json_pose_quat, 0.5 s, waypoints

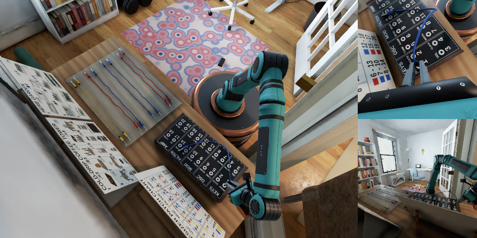R 696 273 128, -22 -52 -82, -91 42 -2, 12. Base. Camera 1005 149 1113, -39 -23 -89, -60 79 6
{"arm": {"position": [0.696, 0.273, 0.128], "rotation": [0.245, 0.511, -0.807, 0.169], "gripper": 0.012}, "base": [0.000, 0.000, 0.000]}

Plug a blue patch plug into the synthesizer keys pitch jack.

{"arm": {"position": [0.699, 0.273, 0.117], "rotation": [0.253, 0.509, -0.804, 0.174], "gripper": 0.000}, "base": [0.000, 0.001, 0.000]}
